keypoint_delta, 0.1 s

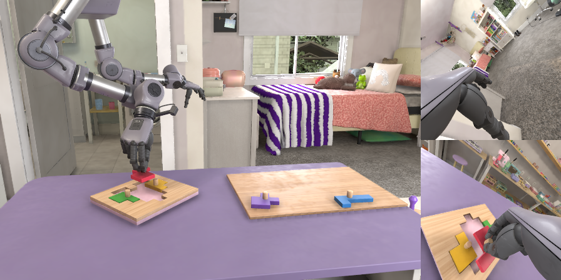R -194 330 903, -1 100 1, -22 1 -98, 7, tips 15 36 124, 21 59 125, 5 57 124, -12 43 56, -28 40 51. L -86 287 1787, 8 94 34, -80 26 -54, 96, tips 15 12 123, 26 -105 124, 5 -106 125, -16 -106 122, -40 -102 103. Base. Camera 413, 0 27 96, 100 1 0

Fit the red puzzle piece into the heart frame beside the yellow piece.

R500500500499500494502500507t501509497i499494498m500497498r500500500l500499500 L500500500 B500500500
